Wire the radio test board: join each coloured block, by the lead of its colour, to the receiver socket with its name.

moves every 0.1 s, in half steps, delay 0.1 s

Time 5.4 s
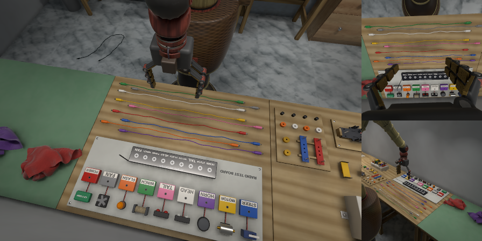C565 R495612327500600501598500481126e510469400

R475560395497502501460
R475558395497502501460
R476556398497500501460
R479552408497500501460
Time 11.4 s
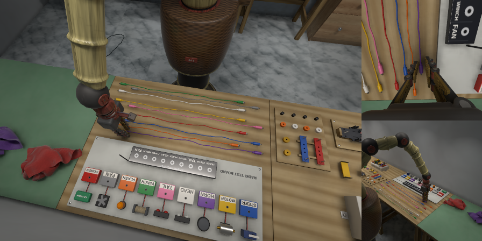C565 R439667317500600500482500402020e471513370

hold
R501502503
R501498503500500500490
R501498503500500500490
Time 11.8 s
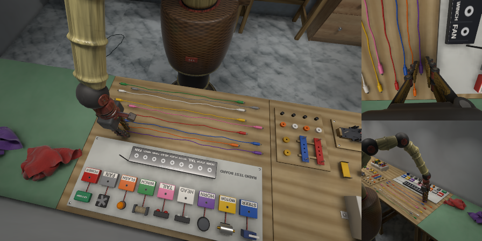C565 R439667317500600500482500402020e471513370

R501498503500500500490
hold
R502496504500500500484
R502496504
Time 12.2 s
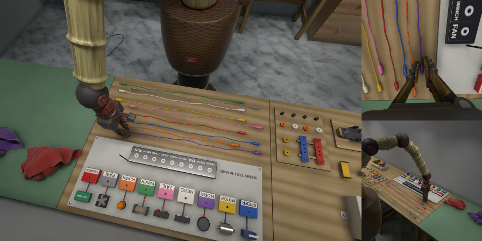C565 R439668317500600500482500402012e471513370

hold
hold
hold
hold
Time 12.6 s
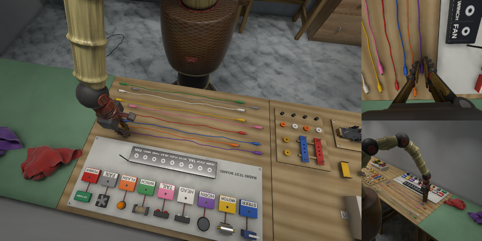C565 R439668318500600500482500402011e471513370

hold
hold
R504484501
R508470498
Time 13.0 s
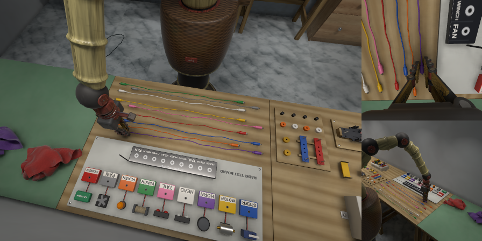C565 R439668317500600500482500402011e471513370

R519450494499502494500
R535438488498508489500
R558434477496514478500
R579438470493520468500
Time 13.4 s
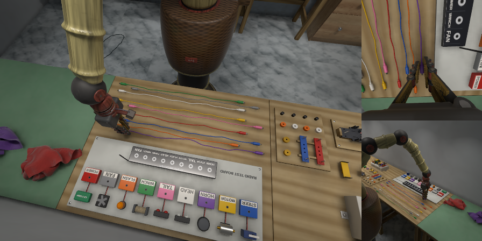C565 R443660316503600499480500402011e474507373

R601450463488528458500
R614458455482532451500
R621466452479534449500
R619466451475534449500
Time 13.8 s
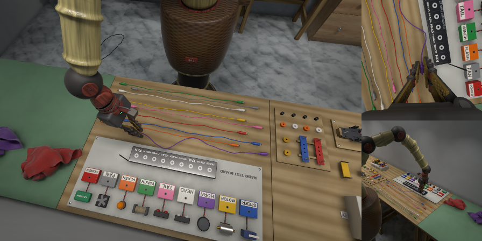C565 R461650309527596489463500407011e476502375

R619466451472536452500
R619470451470538455500
R620476449468544461500
R619484451469546467500
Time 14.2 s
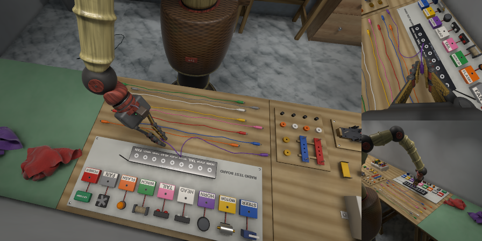C565 R484644299549580465442500419011e479502376

R615490453470548472500
R609492454471548475500
R604498455472548481500
R598504456473546483500
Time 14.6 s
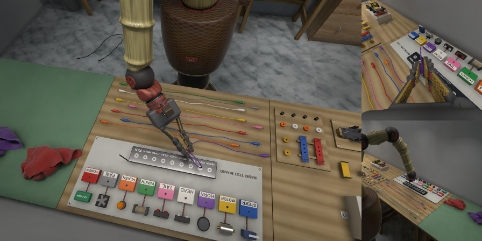C565 R507642288547560435419500441011e491506377

R582516459476538489500
R562526463481530492500
R539534468488518496500
R523536474
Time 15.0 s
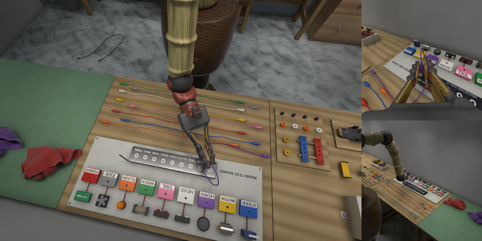C565 R524644280532545416407500464011e507515373

R508530481498502499500
R504518491
R501508498
hold
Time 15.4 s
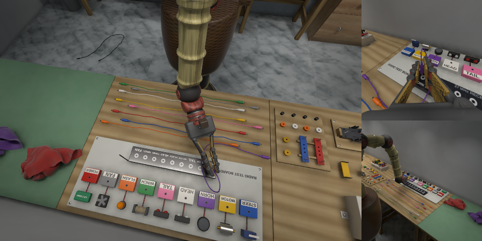C565 R527651275529542414405500468011e510523369

R501498503
hold
hold
hold
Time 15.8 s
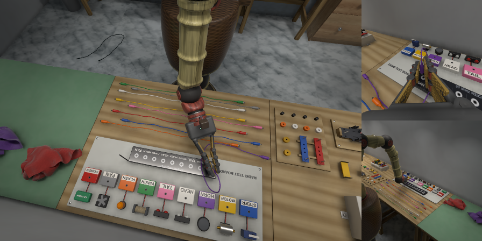C565 R527652275529542414405500468011e510523369

hold
R495496504
hold
hold
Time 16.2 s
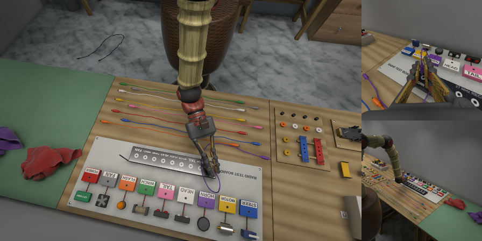C565 R527652275529542414405500468011e510523369

hold
hold
hold
hold
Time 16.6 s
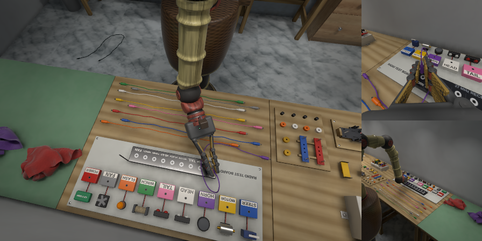C565 R527652275529542414405500468011e510523369

hold
R497506501
R496516499
R497520501
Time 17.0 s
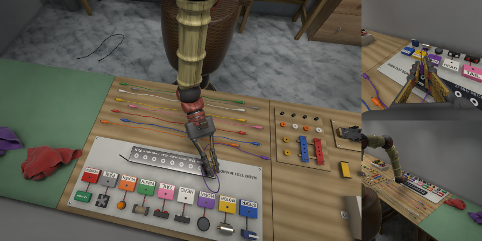C565 R526652275529542414405500468011e510524369

R497512501
R499508504
R497508508
R498508511
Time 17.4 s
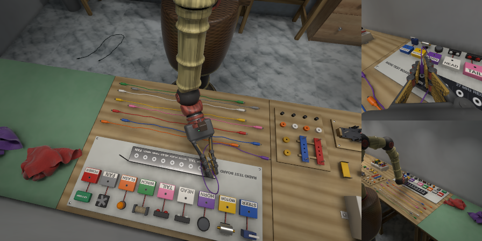C565 R526655275529542414405500468011e510527367

R497504515501500503500
R496504519
R496504524502500504500
R495506525
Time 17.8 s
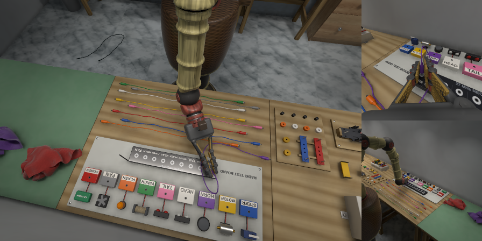C565 R526656275529541413405498468011e509527368

R495506525503500502500
hold
R497506515
hold
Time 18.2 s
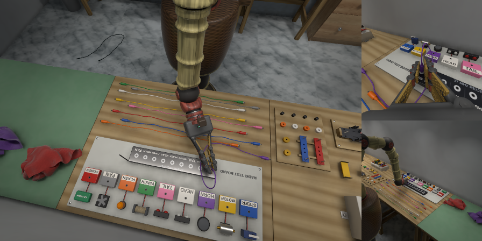C565 R525656278528541413405497468011e509527368

hold
hold
R499512509
R497518508
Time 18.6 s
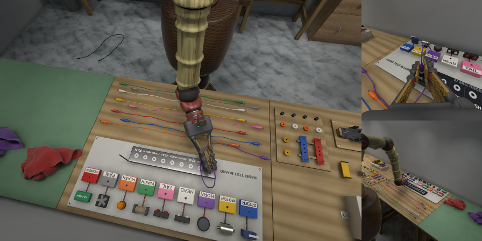C565 R525656278528541413405497468011e509527368

R497522508
R497520508
R497518508
R498518506
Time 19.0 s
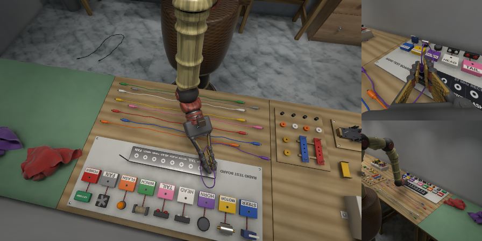C565 R525657278529540413406497467011e509529368

hold
R499518509
hold
R498518506
hold
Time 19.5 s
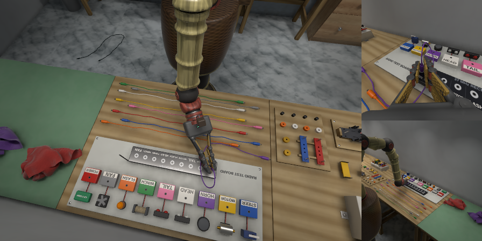C565 R525657278529540413406497467011e509529368

hold
R499506504
R498496503
R498494503
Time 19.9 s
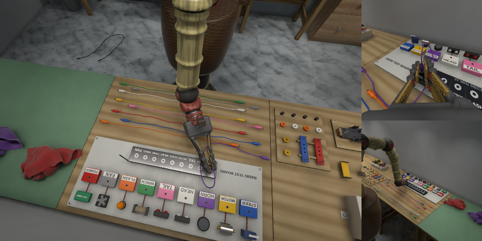C565 R525657278529541413406497467011e509529368

hold
hold
R498496503500500500510
R498496503500500500507
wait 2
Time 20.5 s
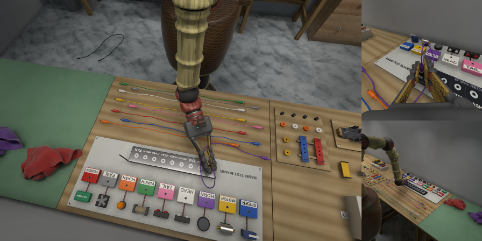C565 R525657278529542414406497467011e509527368

hold
hold
hold
hold
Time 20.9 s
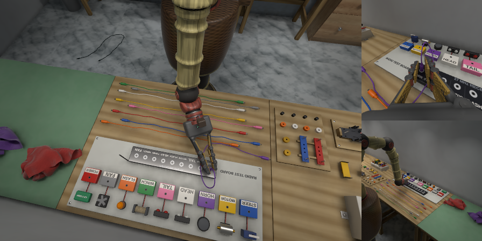C565 R525657278528542414406497467018e509527368

hold
R498490511499500497500
R492484522501500496500
R487472540502500497500
R482460554506500499506
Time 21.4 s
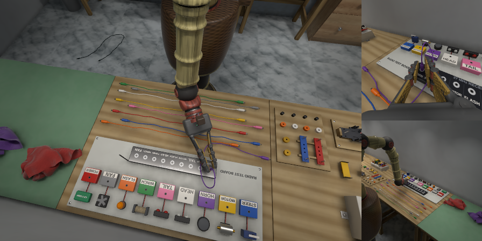C565 R524655280529542414405499467018e508526369

R478444567509500501500
R473434578512498504500
R463430579520492506500
R453438572526482511500
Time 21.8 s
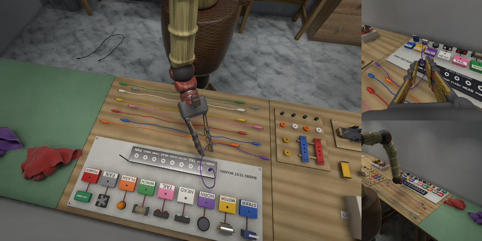C565 R520644294529548417406500467024e506513378

R440452558531472514500
R433470548533464516500
R425482538534458518500
R421490533531456522500
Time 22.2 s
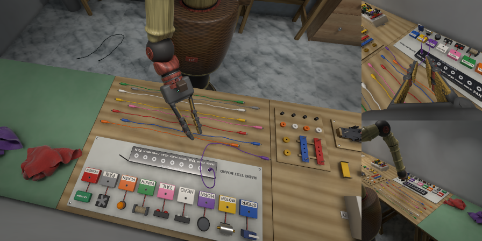C565 R508636305538567436414500449024e498495388

R420494532530454523500
R412498536530454528500
R401504538529452532500
R389512540528456534500
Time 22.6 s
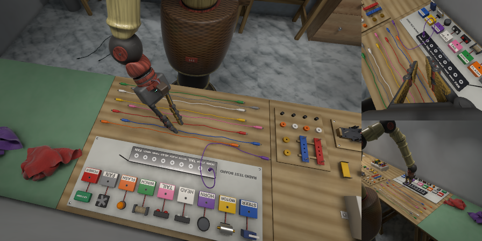C565 R492635312541584463434499425024e489488386

R382520540523462533500
R380526541521468534500
R381530542516472533500
R381532542516472533500
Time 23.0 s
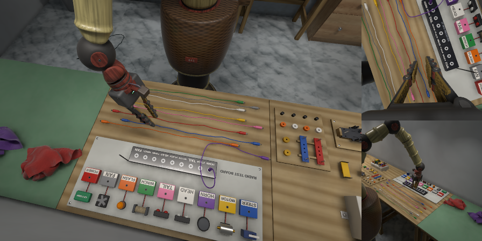C565 R469640319528595486455500411024e481488383

R384532541514474532500
R387534536510476531500
R396538535508478527500
R410540532507480522500
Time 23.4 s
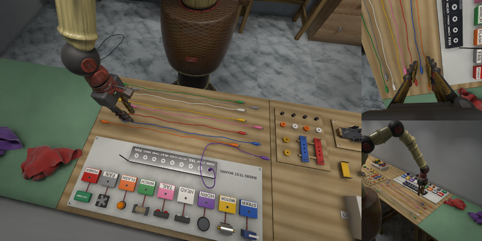C565 R446647327510599497471500404024e475493381

R426536527504484515500
R446530519502490511500
R466520513
R484510506501498506500
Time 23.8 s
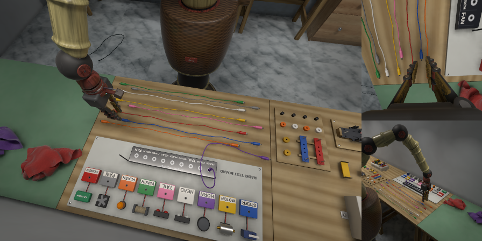C565 R432654332502600500480500402024e468499381

hold
R502498501
hold
hold
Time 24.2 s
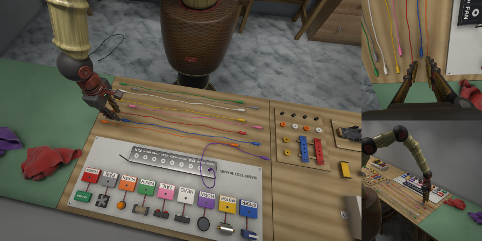C565 R431655332500600500480500402024e467500380

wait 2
R503498499
R504496501
R504496501
hold
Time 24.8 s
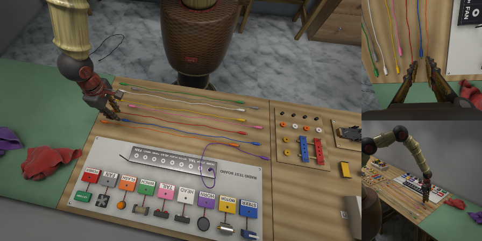C565 R431655332500600500480500402024e467500380

hold
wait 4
R517510500500500500496
R533524498
R547542499
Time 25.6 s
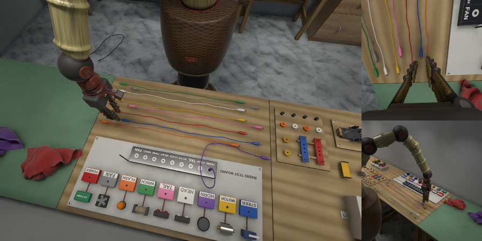C565 R432656332500600500480500402024e467500380

R547548496
R534544499
R514532500
R503514502
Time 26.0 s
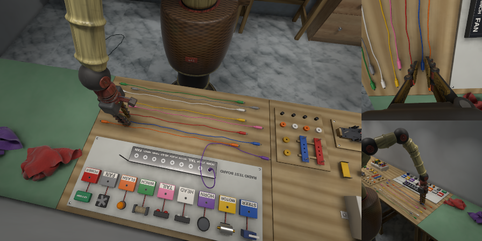C565 R440666331500600501480501402020e469505375

R502504501
R502500501
R502500501500500500480
hold
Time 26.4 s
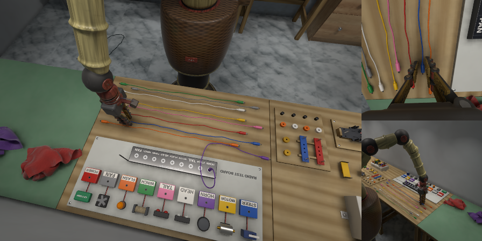C565 R440667331500600500480500402020e469507374

hold
hold
hold
hold
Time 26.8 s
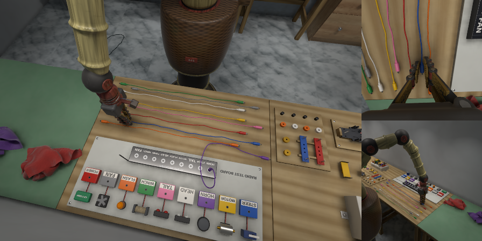C565 R440668331500600500480500402012e469507374

hold
hold
hold
hold
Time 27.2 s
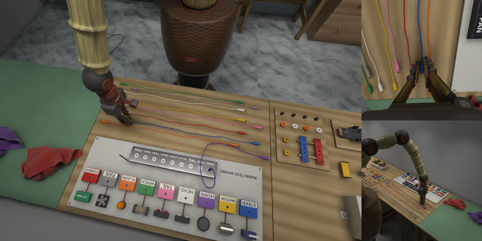C565 R440668331500600500480500402011e469507374

R503486502
R507472500
R517452490498504496500
R531440483498508489500
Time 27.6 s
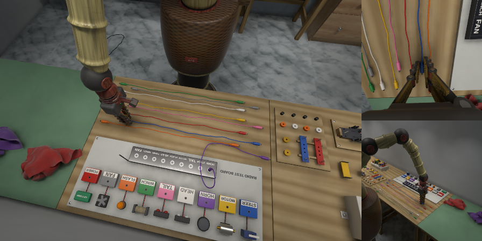C565 R441665330500600500480500402011e470505375

R551434472495514479500
R571438461490522469500
R590448448485528458500
R600458440482532451500
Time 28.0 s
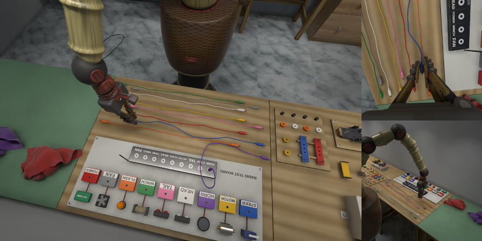C565 R452653324515599495469500405011e473498378

R606464435478534448500
R606466435472536449500
R607466433470538452500
R608468436469542457500
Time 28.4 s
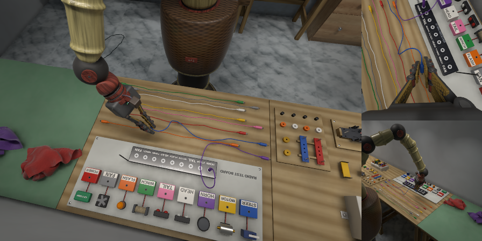C565 R472647311542587474448500415011e474498378

R609476434468544461500e524520487
R607482433467548467500
R603488432468552473500
R599492434467554477500
